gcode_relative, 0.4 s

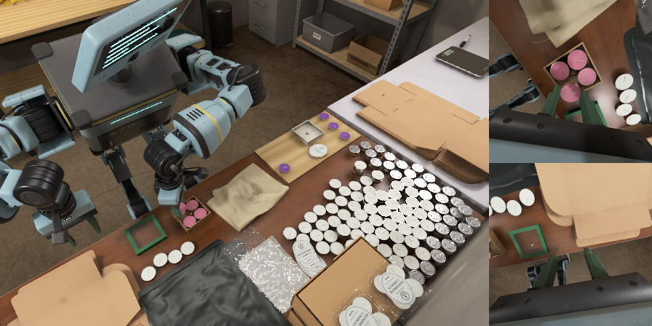R 464 -275 121, 0 -1 -100, 1 -100 1, 50. L 487 -39 52, -1 -1 -100, 78 -62 0, 36. Base. Camera 988 -159 789, -53 38 -76, 60 80 -2

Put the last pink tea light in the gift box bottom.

T2 G91 G1 X0.1 Y-0.2 Z-7.1 A0.0 B0.0 C0.0 S31.3
